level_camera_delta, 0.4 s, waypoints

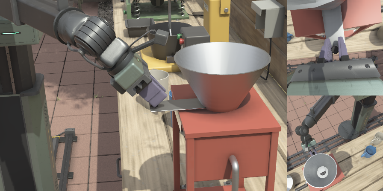R 9 432 932, 65 76 5, 7 0 -100, 17. Camera 1654, -2 42 91, 100 4 0

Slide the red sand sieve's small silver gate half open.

R500500500500500500514
